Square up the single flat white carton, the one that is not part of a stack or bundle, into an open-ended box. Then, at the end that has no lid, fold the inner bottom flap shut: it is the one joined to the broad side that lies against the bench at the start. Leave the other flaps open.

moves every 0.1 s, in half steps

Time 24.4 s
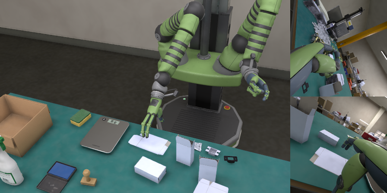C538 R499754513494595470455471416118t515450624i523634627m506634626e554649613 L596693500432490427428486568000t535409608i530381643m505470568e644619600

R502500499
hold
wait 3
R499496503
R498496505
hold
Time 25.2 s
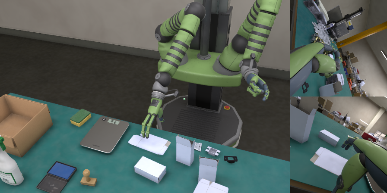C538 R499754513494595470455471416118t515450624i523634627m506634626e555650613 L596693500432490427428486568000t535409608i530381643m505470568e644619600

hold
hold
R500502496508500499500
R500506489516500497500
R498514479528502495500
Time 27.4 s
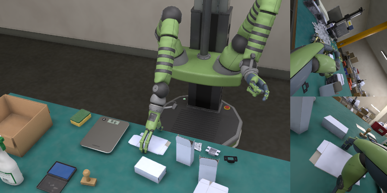C538 R497764505497600494453493412118t515449623i523634626m506635626e526650604 L596693500432490427428486568000t535409608i530381643m505470568e643619600

R505500511
R507500517
R509502522i500500501m501497502
R514502529
R517504534m501495502
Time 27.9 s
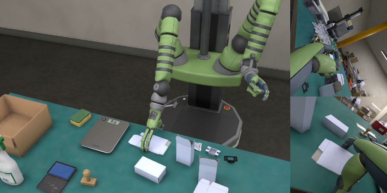C538 R499763508498600496453495412118t516449624i523635627m507638626e526648606 L596693500432490427428486568000t535409608i530381643m505470568e644619600

R520504537m500494502 L499498503
R520504542m500494502
R521504543m500493502
R521504545
R519504546
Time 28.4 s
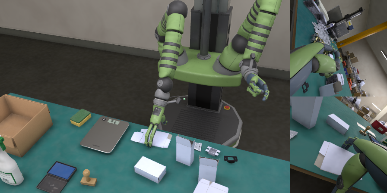C538 R503763516498600495453495412118t516449624i523635627m507635626e533645609 L596693500432490427428486568000t535409608i530381643m505470568e644619600

R519504546m499494502
R519504544
R519504540
R515504535
R512504529
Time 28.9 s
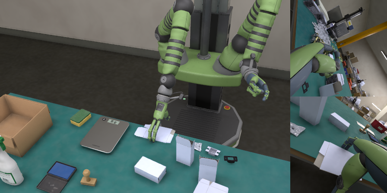C538 R507763523498600496453495412118t516449624i523635627m506634626e541643613 L596693500432490427428486568000t535409608i530381643m505470568e644619600

R507504523
R505504517
Rm500496503
hold
hold
hold
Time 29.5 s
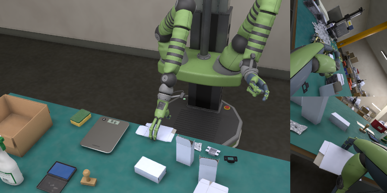C538 R508763525498600496453495412118t516449624i523635627m506635627e544642615 L596693500432490427428486568000t535409608i530381643m505470568e644619600

R496498500502500499500t500501501i500498501m501498501
R494490496500498500500t499503503i500496502
R492488492498498501500t499506505i500494503m500497501
R492488491496496502500i500495502m500497500
R491492493494496502500t500507505i500494502m500496501
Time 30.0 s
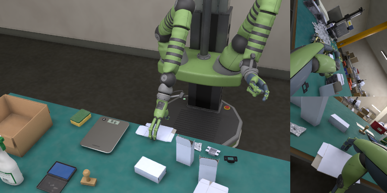C538 R507762523497600494454494411118t515455628i523628630m506631628e543642614 L596693500432490427428486568000t535409608i530381643m505470568e644619600

R491494495494496502500t500497499i500501501m500500502
R495496498494496502500t500499500i500500502m500495506
R495494498494496502500t500501502i500498504
R495494498494496502500t500508507
R495496498494496502500t500510507i500494505m500496504e519510499
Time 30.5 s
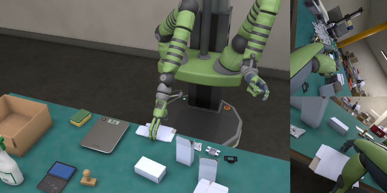C538 R506761522495599490457489410118t515460634i523625634m506625634e547644614 L596693500432490427428486568000t535409608i530381643m505470568e644619600

R493498499494498502500t500502502m500496503e518512497
R494498496494498502500t500503502i500495504m500496504e520512496
R492496497494496502500t500499500i500495503m500495503e523514497
R495496498494496502500t500504501i500495503m500495503e523514497
R495498498493496503500t500507503i501495503m500494503e521516498
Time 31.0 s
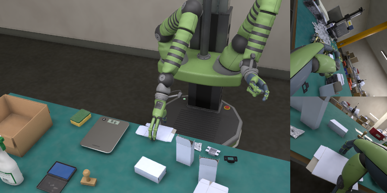C538 R504761520494599487460485410118t515465637i523617640m506618639e552647614 L596693500432490427428486568000t535409608i530381643m505470568e644619600

R495498498t500509505i501495503m500495503
R494498496494496502500t500504503i500495503m500496503
R494498496494496502500t500503502i500495503m500496503
R494504496494496502500t500504502i500495502m500495502
R497510497494496502500t500505502i500494501m500494501
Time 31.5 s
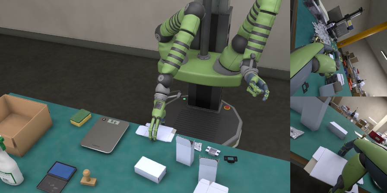C538 R503761519493598482462481409118t515473641i523610644m506611643e555649613 L596693500432490427428486568000t535409608i530381643m505470568e644619600

R495514498i500495500m500495500
R497514499i500496500m500494500
R497514499t500505501i500495500m500494501
R497514499i500499500m500498501
Rt500509502i500495501m500496501
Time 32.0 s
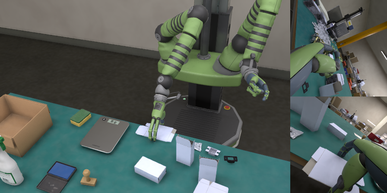C538 R503762518491597479463477410110t516480643i523605644m506606643e559653612 L596693500432490427428486568000t535409608i530381643m505470568e644619600

R499514503504500498500t500513503i500491501m500494501
Rt500512502m500494501
Rt500507501
Rt500489497i500499500m501498501
Rt499485496
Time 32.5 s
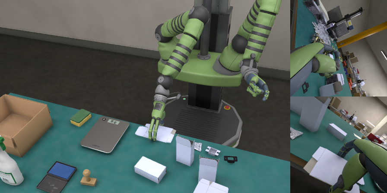C538 R503762517491597478463476410103t515485644i523603644m506604643e560655612 L596693500432490427428486568000t535409608i530381643m505470568e644619600

Rt500493498i500498500 L497500503
R500512504507500497500t500504501i500495501m500496501 L496502506499502498500
R500510504509500496500t500508502 L491510510500506496500
R500508504511500495500i500494501 L487518514501510493500
R500510506515500494500i500495501 L480528519503514492500
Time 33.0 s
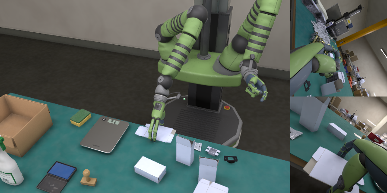C538 R503762517492598480463478410102t515487644i523603644m506604642e558653612 L594695502429492430431488571000t535409608i530381643m505470568e643620599

R500508504518500492500t500501500m500496501 L476536525504518490500
R498506505524500490500 L471544530503520488500
R497504503528500490500 L466550534504524483500
R497502503532498489500 L461556536505526481500
R496502502532498489500i500494501 L458562539505530481500
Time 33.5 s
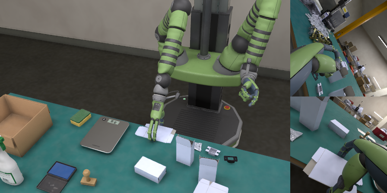C538 R503759517497600492462492408101t515487644i523603643m505604642e538643612 L587706509419502442442492581000t535409608i530381643m505470568e641621595

R496502502532498489500 L454566541507532480500
R496502502530500489500t500501500m501495501 L453568544507532480500
R497504503528500488500 L453570544506534478500
R497506503524500490500i500495501 L452572546506534478500
Rt500501500i500495501m500496501 L451574544505536476500e465520458
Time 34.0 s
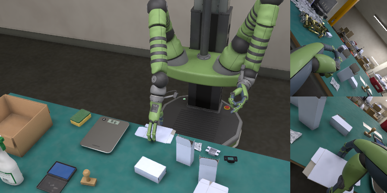C538 R502757516503600506462507408098t515488644i523601643m506601643e509641613 L577722519409518463462496592000t535409608i530381643m505470568e637625587

Ri500495501 L450574545506534478500
R499512509 L451572544506534478500
R500510511506498498500t500501500i500495501 L451570544506532478500
R500506511502500499500t499500500 L454566541506532478500
R500502511497500503500t500497500i500496501m500497501 L455562538507530480500
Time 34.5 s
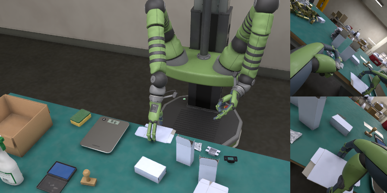C538 R502757516503600506462507408096t515489644i523599644m506600643e506641613 L566738529407534486484496599000t535409608i530381643m505470568e629630579

R502504510492500506500t500493499i500501500m500500501 L458556535506528482500
R502508510484500509500t500492499m500502500 L462552533504524483500
R505514511480500509500t500493499i500505500m500504500 L469544528503520486500
R505516511478500509500i500503500m500505500 L474534522502516488500
R502514510477500507500t501500500i500498500m500500501 L481524517503512492500e476510490
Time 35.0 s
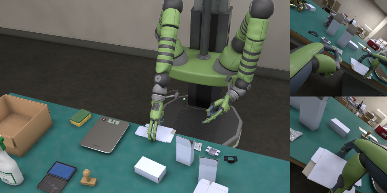C538 R503759517497600493462492408108t515479643i523602644m506601643e528640613 L559749535410544502500495600000t535409608i530381643m505470568e623634574

R501512508478500509500t500499500i500501500m501504501 L486520513502510495500
R500510506480500509500m501504501 L489514511502508495500
R500504504483500507500t500499500 L492510508
hold
Rm500499500
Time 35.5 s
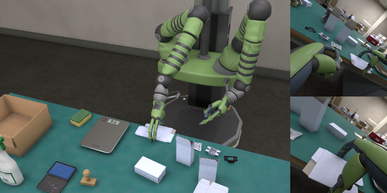C538 R502760517492598481463479409111t515479643i523603644m507605644e559653612 L558752537411546507504493600000t535409608i530381643m505470568e620635573

Rm500498500
hold
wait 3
L499496503
hold
hold
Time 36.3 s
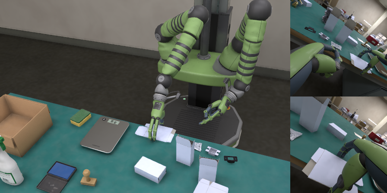C538 R502760517492598481463479409110t515479643i523603644m506604644e560654612 L558752537412546506504493600000t535409608i530381643m505470568e620635573

hold
R499504503 L499498503
R499510503t500501500i500499500m500499500
R499514503500498500500t500503501i500498500
R497516503t500506502i500496501m500498500
R498518505t500508502i500495500m500497500
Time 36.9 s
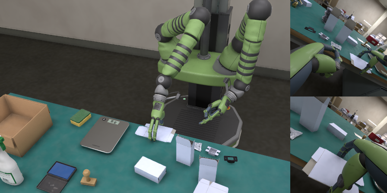C538 R502761517492598479464478409104t515483644i523602644m506603643e562656611 L558752537412546506504493600000t535409608i530381643m505470568e620635573

R498520505t500504501i500497501
R500518504506500500500t500504501i500495501
R500516506512500497500t500502500m500497501
R500514506519500494500t500503500m500496501
R498510505522500491500t500505499i500491500m500492500
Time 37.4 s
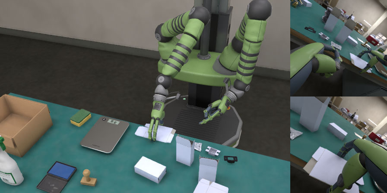C538 R502761517493598481463480409100t515488645i523602644m506603643e561655611 L558752537411546506504493600000t535409608i530381643m505470568e620635573

R497510503527500491500t500505500m500493501
R497510503530498489500m500493501
R497508503530498489500e251430501 L499498503
R497506503530498489500e245456503
R498506505530498489500
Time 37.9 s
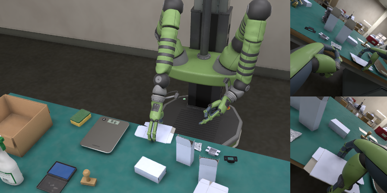C538 R502759516498600495463495407093t515492645i523599643m506600642e528641612 L558752537412546506504493600000t535409608i530381643m505470568e620635573

R499506507529498488500m500495501
R499508507528498488500t500503499i500492501m500494501
R499510507524500490500
R499512507520500491500t500502500
hold
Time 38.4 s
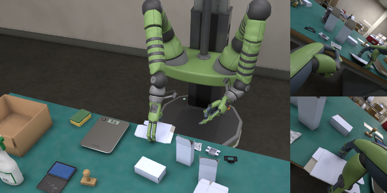C538 R502757516503600507463508407089t515494645i523598643m506598643e503642613 L558752537412546506504493600000t535409608i530381643m505470568e620635573

hold
Rt500503500i500492501
Rm500494501
hold
hold
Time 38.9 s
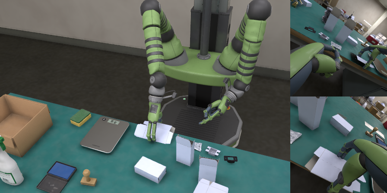C538 R502757516504600508463509407087t516495647i523596643m506598643e501643613 L558752537412546506504493600000t535409608i530381643m505470568e620635573

hold
R501514513506500500500
R502510514503500501500t500500499i500495501m500496501
R501506513499500503500t501504500i500496501m500497501
R500502511493500505500t501501501i500499501m500498501
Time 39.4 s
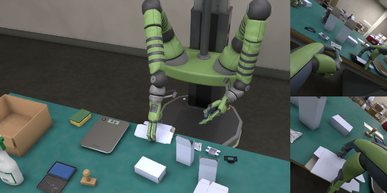C538 R502757516502600506463506407092t515490647i523596644m506598643e502642613 L558752537412546506504493600000t535409608i530381643m505470568e620635573

R500506511487500505500t500492497i500504500m500502500
R502510510482500508500t500492496i500504499m500502500
R502522510482500508500t500491498i500508499m500506500
R503514507482500508500i500508499m500504500
R502516510485502506500t500497499
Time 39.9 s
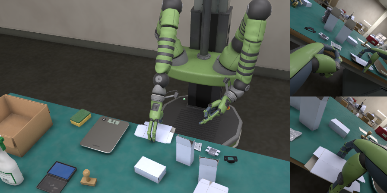C538 R502759517497600493463492407109t515479643i523605643m506601643e527640613 L558752537412546506504493600000t535409608i530381643m505470568e620635573

R501510508485500506500t500500499i500496500m500500501
R500508506485500506500t500499500i500499501m501505501
R500506504483500507500
R499504503485500506500t500499500
Rm500502500
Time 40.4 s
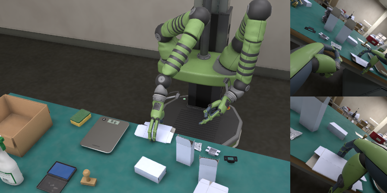C538 R502761517493598482464480409113t515478643i524605644m507606644e561656611 L558752537412546507504493600000t535409608i530381643m505470568e620635573

Rm500499500
hold
Rm500498500
hold
Rt500502500i500497500m500497500
R499498503496500502500t500504501i499498500m500499500 L494500502
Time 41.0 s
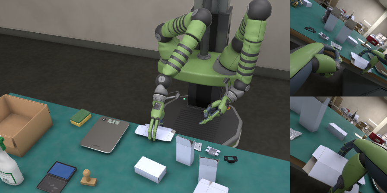C538 R502761517492598481464479409109t515479643i523603644m506603644e564658611 L558752537412546506504493600000t535409608i530381643m505470568e620635573

R499500503494500502500t500507502i499496500m500498500 L490504502
R502500504493500503500t500503500i500496500m500496500 L484508503499500503500
R501500502492500501500t500501500i500499500m500499500 L477512503500500504500
R499498503t500503500i500497500m500498500 L468516502499500507500
R500498504496500502500t500501499i500496500m500496500 L462520503499500507500
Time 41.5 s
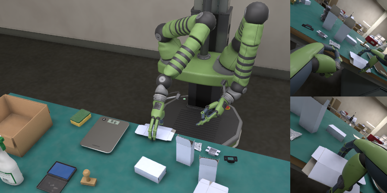C538 R502761517491597477464475410100t515485644i523599644m506601644e569663611 L553754537410544507504494600000t535409608i530381643m505470568e617638571

R501494508t500502500m500495500 L458524503499498507500
R504494514496500502500t500501502i500496500m500493500 L458524503499498509500
R505492517t500501502i500495500 L456524503499498509500
R507494523496500502500t500499499i501500500m500501500 L456524503499500509500e455542476
R508494525496500502500t500504499i500499500m500501500 L456524503499500507500
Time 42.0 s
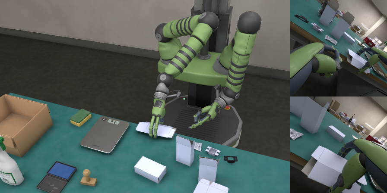C538 R503760520490596475464473411096t515484644i523595644m506596644e573664613 L544759538408538506504494600000t535409608i530381643m505470568e609646565

R508494525494500502500t500507500i500497500m500499500 L458524503499500507500
R507494521t500511501i499492500m500495500 L464520502499498507500
R505494517 L468516502499498507500
R503496512498500501500i500493500m500496500 L477512501
R500498506t500505502i500494500m500497500 L484508503499500503500
